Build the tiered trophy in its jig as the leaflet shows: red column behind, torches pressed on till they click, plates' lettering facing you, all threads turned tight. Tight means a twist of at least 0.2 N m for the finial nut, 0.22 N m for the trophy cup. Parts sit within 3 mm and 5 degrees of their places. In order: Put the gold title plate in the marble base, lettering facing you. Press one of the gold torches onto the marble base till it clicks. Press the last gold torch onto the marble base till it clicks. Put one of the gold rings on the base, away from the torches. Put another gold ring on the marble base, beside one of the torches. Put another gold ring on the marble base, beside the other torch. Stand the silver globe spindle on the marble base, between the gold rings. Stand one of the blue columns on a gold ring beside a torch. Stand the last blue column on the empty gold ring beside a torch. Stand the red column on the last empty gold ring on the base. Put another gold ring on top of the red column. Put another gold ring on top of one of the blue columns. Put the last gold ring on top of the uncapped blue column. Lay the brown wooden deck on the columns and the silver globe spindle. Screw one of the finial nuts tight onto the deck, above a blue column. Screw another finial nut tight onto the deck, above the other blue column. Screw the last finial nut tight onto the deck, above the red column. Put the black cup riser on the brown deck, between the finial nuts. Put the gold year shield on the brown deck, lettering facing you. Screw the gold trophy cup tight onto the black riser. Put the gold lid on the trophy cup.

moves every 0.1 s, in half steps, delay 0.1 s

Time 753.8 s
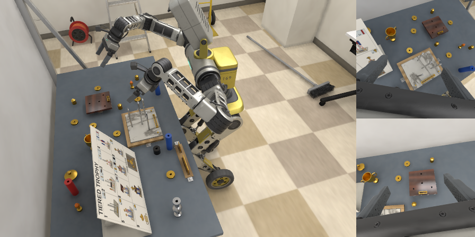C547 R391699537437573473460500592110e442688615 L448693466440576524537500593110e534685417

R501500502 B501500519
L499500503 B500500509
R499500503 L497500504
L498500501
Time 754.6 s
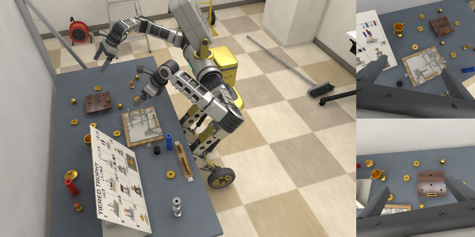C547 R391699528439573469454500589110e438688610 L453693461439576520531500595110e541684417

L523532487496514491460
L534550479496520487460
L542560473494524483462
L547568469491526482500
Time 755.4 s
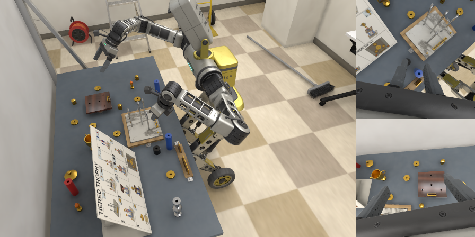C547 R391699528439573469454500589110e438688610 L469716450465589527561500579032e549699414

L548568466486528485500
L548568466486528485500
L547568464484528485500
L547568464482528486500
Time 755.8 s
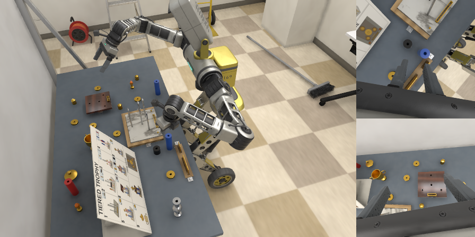C547 R391699528439573469454500589110e438688610 L481733442482596522578500562032e556709415

L547566464483528488500
L547566464483528488500e528540511
L546566462481528489500e530536512
L544566463480528492500e532528516
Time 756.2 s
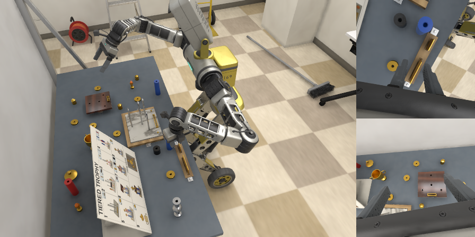C547 R391699528439573469454500589110e438688610 L491748434494599512590500544032e562717417

L543564466480526492500e539518517
L534558473486520494500e532514516
L522550481489514496500
L511536490495508498500
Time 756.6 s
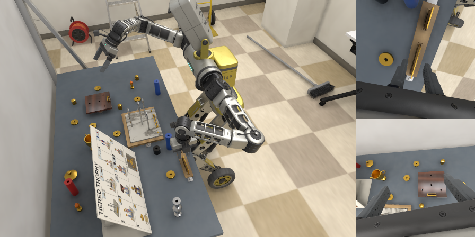C547 R391699528439573469454500589110e438688610 L499761428500600501596500529032e569721420

L503524496
L499510498
L500502500
hold
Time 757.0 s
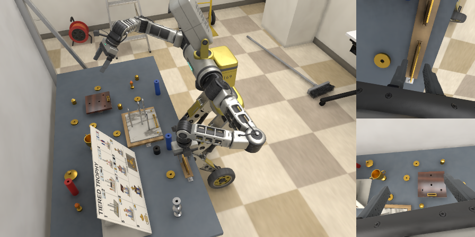C547 R391699528439573469454500589110e438688610 L499764427500600500596500528032e570721421

hold
L500514500498500501500
L500526500
L500528500
L500526500
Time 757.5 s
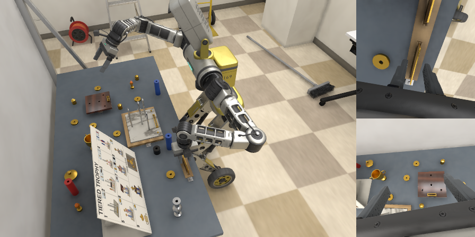C547 R391699528439573469454500589110e438688610 L499767427500600500596500528032e571721421

L500520500
L500514500e502492499
Le502492499
hold
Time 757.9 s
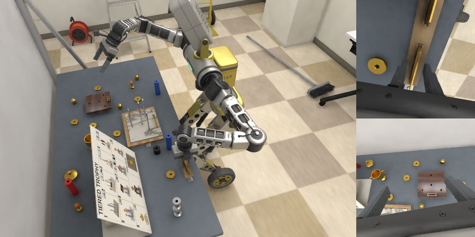C547 R391699528439573469454500589110e438688610 L499772427500600500596500528032e571720421

hold
L500500500500500500468
hold
hold
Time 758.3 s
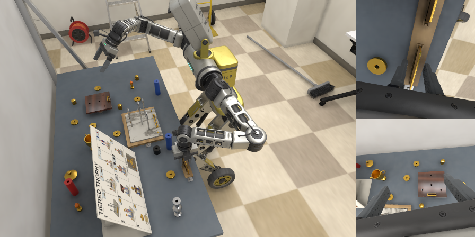C547 R391699528439573469454500589110e438688610 L499772427500600500596500528005e571720421

hold
hold
hold
L500478500
L499452503
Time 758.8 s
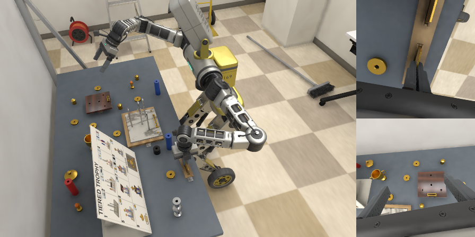C547 R391699528439573469454500589110e438688610 L499772427500600500596500528002e571720421

L493432517
L482422533
L473420546
L467424556
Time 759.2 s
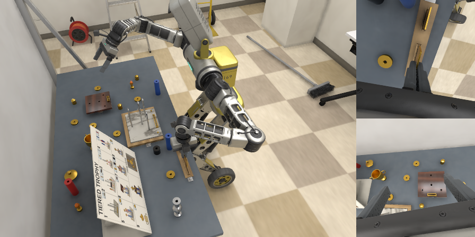C547 R391699528439573469454500589110e438688610 L497758431499600499596501528002e567717419

L463428562
L461432567
L458442574
L456454579e417428498
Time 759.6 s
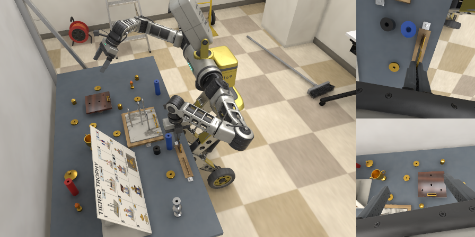C547 R391699528439573469454500589110e438688610 L489740446500600499596500528002e547703413

L451470583e412428507
L449484587e408434516
L449502589e405444524
L449514587e404454531
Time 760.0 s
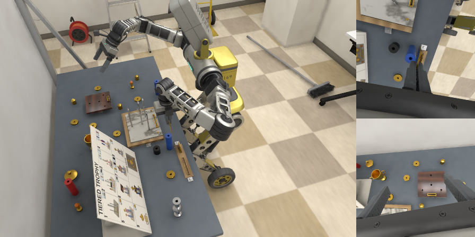C547 R391699528439573469454500589110e438688610 L479735462500600499596500528002e532691415

L450530584e403466538
L451544579e408478540
L455558573
L458566569
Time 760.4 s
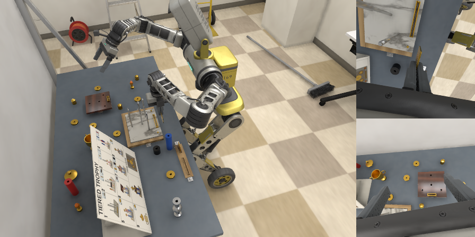C547 R391699528439573469454500589110e438688610 L468742483501600499596500528002e506682425

L461572566
L463572558
L473566542
L483558524e467518523
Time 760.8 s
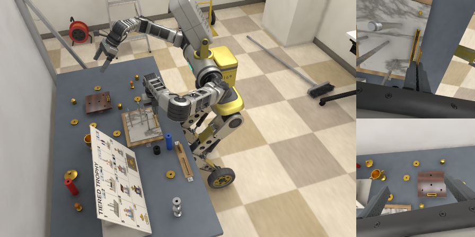C547 R391699528439573469454500589110e438688610 L460757497501600499596500528002e490687435

L492542511
L497524504
L500512500
L499504498
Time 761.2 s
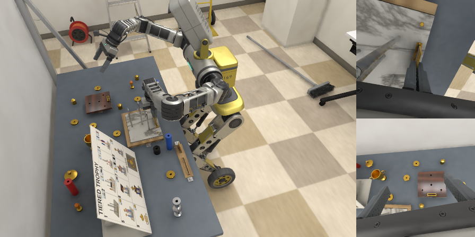C547 R391699528439573469454500589110e438688610 L458764499500600500596500528002e488688436

hold
hold
hold
L499506498
L499510498
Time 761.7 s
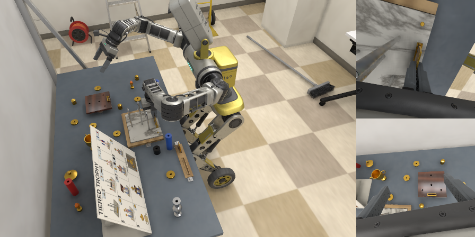C547 R391699528439573469454500589110e438688610 L458765499500600500596500528002e488689436

L499512498
L500510500
L500510500
L500510500
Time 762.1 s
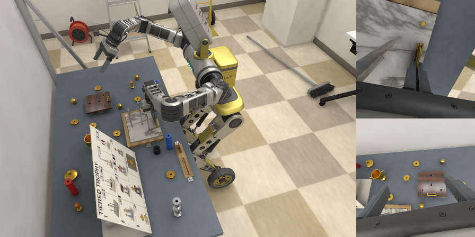C547 R391699528439573469454500589110e438688610 L458768498500600500596500528002e487690436

L500506500
hold
hold
L500502500499500498511
hold
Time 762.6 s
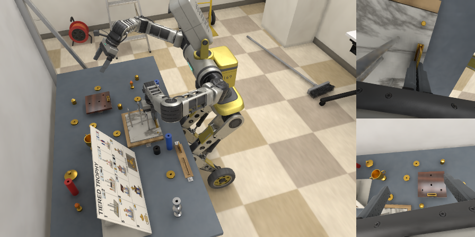C547 R391699528439573469454500589110e438688610 L458768498500600500596500528002e487691436

hold
hold
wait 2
R508520516504500494460 L500474500
R518542533506498486460 L501450497501498502500
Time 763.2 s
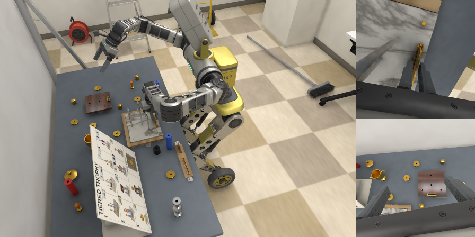C547 R392701529441574470454500589092e438689611 L458767498501600499596499528013e487690436

R527562551510498480460 L505436487501490502500
R535576563514498473473 L509434473504480503500
R537584569517496470500 L514438460508470503500
R538586570517496470500 L516442455508466503500
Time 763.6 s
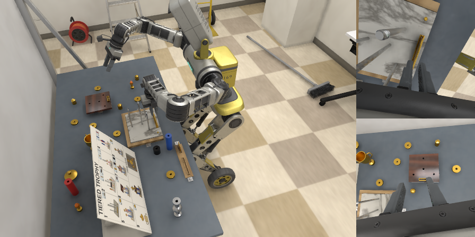C547 R398714540454585475453500588043e439693618 L460754494498600502592501538013e493686433

R538586570517496472500 L517444452506464504500e569486463
R538584570517498472500 L517446452506464504500e570488466
R540584569517498470500 L517446452506464504500
R539584572517498470500 L516446450507462505500
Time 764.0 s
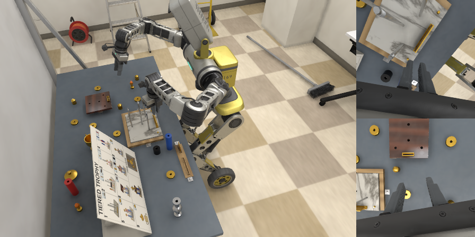C547 R408735557477596487450500587043e443702630 L464740482494600507576500565013e512683422

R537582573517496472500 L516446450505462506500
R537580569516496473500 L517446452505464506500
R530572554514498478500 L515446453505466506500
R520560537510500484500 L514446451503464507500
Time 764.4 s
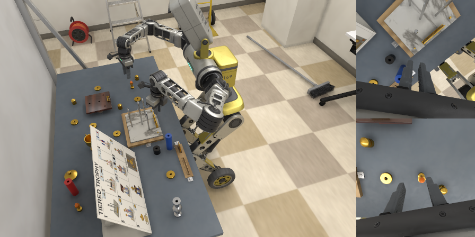C547 R415753572496600498448500586043e447709638 L467728472486599509555500583013e527685417

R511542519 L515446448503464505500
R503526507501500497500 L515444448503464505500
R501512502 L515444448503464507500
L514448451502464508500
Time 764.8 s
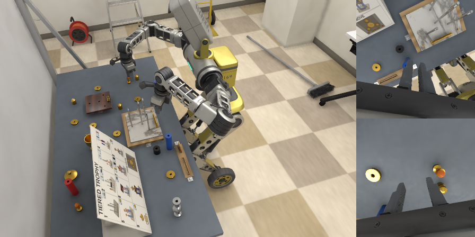C547 R417759574500600500448500585043e448711639 L470717462479598507533500594013e534687416

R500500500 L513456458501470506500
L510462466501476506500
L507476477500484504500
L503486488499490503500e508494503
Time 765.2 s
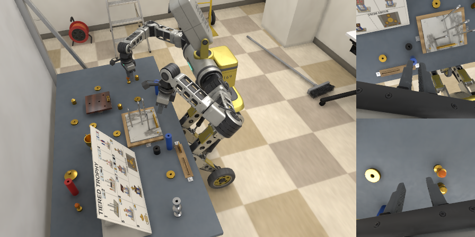C547 R417759575500600500448500585043e448711639 L473708453473596504513500599013e540689415

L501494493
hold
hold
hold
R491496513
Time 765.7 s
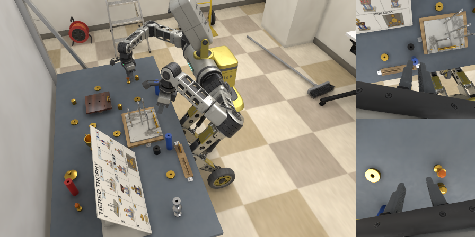C547 R417759574500600500448500585043e448711639 L473707452472596502510500600013e541689416

R483490528
R476490543
R474494548502500499500
R477500544e513492518
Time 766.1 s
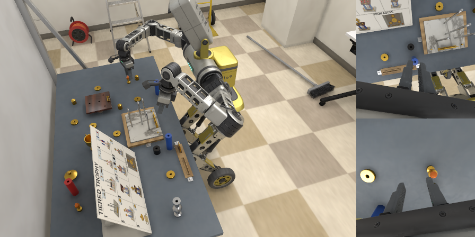C547 R413757581500600500448500586043e451711643 L473707452472596502510500600013e541689416

R481504534
R489508519
R495510509
R499508503
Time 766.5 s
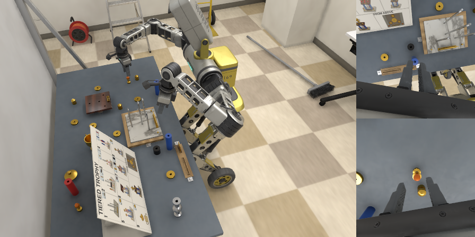C547 R409758587501600500448500586043e453710644 L473707452472596502510500600013e541689416

hold
R500500500
hold
R500502500
R500518500
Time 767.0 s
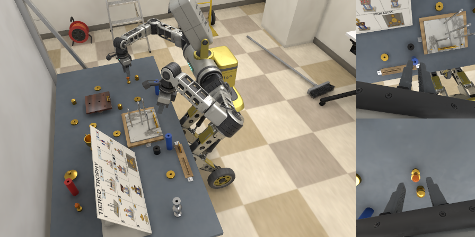C547 R409759588500600500448500586043e453710645 L473707452472596502510500600013e541689416

R500534500499500503500
R500542500
R500542500
R500532500
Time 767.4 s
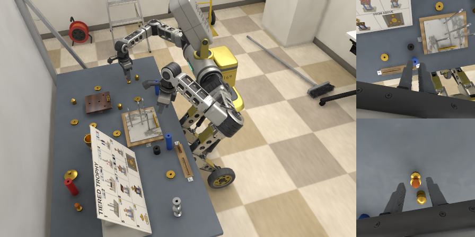C547 R409767588499600500448500586043e453712645 L473707452472596502510500600013e541689416

R500522500
R500510500
hold
R500500500
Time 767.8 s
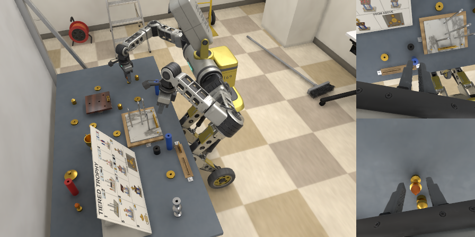C547 R409771588499600500448500586043e454714645 L473707452472596502510500600013e541689416

R500500500500498500460
R500500500500498500460
R500500500500500500462
hold
hold
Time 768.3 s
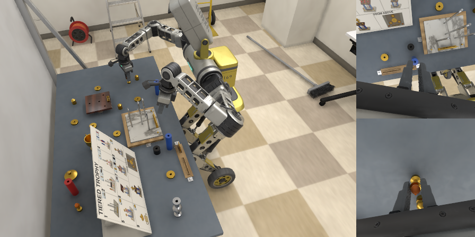C547 R409771588499600500448500585020e454714645 L473707452472596502510500600013e541689416

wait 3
R500476500
R502454495
R517450472
R534460446
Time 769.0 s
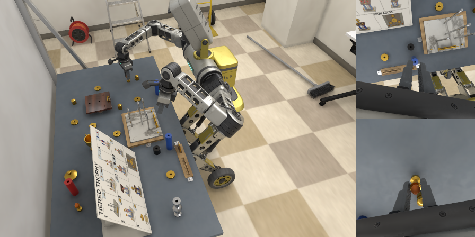C547 R410764587499600500448500585020e453712644 L473707452472596502510500600013e541689416

R545474427
R549488417e466494457
R553496412e463490451
R555498411e462496440
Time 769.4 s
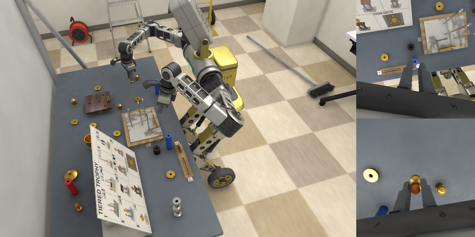C547 R420759570499600500448499585020e446710635 L473707452472596502510500600013e541689416

R553498412e463500436
R553500412
R553500412
R552500410
